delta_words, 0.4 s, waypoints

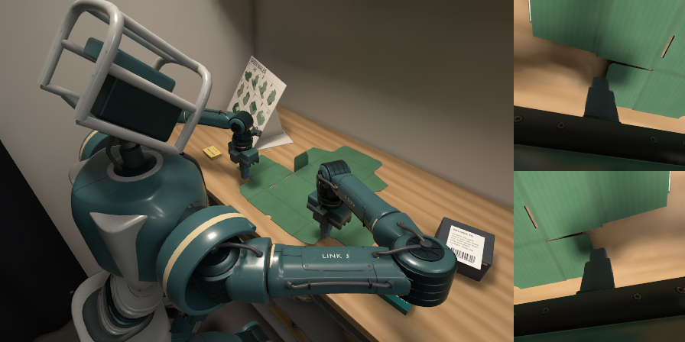R 172 647 561, 0 100 0, 65 0 -76, 0. L -63 647 836, -1 100 1, 65 1 -76, 0. Base. Camera 687, -2 60 80, 100 3 0

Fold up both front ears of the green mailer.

R right 4 down 26 near 4 tipaway 0 open 1 L left 4 down 26 away 4 tipaway 0 B500500500
